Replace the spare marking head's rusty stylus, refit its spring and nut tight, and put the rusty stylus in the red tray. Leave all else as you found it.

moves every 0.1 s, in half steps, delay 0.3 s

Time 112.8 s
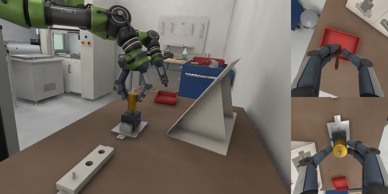C517 R493541391499600500403499526032t500475646i512525647m488524647e394477368 L530544480542591498495500400006t500512645i512490646m488489646e426477473

Rt500516495i500489496m500488496
Rt500524490i500482493m500481493
R498498498500514500500t500522491i500483494m500483494
R498498498500536500500i500482494m500482494
R495498497500566500500t500521491i500481493m500481493
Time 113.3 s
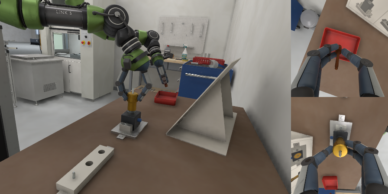C517 R493541391500600500401500517027t500478645i512523647m488522646e394477368 L530545480542591498495500400006t500512645i512490646m488489646e427477473

R495498497500594500500t500522491
R495498497498614500500m500480493
R496498499498624498500t500524490i500480493m500480493
R496498499500626498500
R496498499501626496500
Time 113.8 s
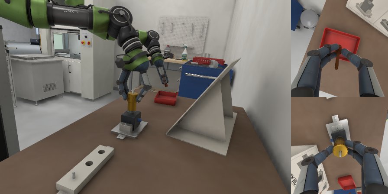C517 R493541391499600501423499564026t500478645i512522646m488522646e399474372 L530544480542591498495500400006t500512645i512490646m488489646e426477473

R496498499501626496500
R496498499503626495500
R496498499505626495500
R496498499509626494500
R496498499511628496500
